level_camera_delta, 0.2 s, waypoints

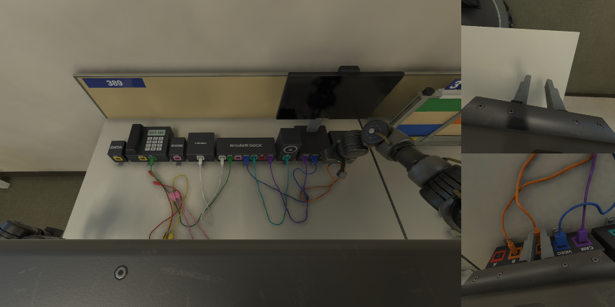R 402 787 404, 0 99 16, -100 0 -1, 11. L -530 753 78, 0 100 0, -98 0 17, 30. Base. Head 0 60. Camera 830, 0 87 50, 100 0 0

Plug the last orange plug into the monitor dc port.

R500500506500500500490 L500500501500499500500 B500500500 E500499
